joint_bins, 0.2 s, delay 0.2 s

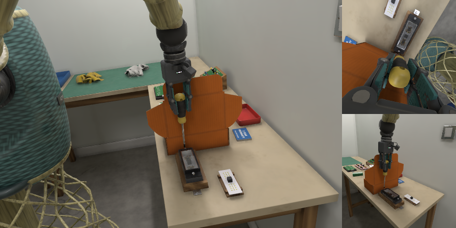R joints 139 22 40 126 -59 -45 -26, 562 -42 218, 0 6 -100, -99 -12 -1, 31. Torso joints 658. Camera 456 -809 549, 9 90 -42, 98 -15 -12

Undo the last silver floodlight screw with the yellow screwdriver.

138 115 115 128 150 143 189 49 128
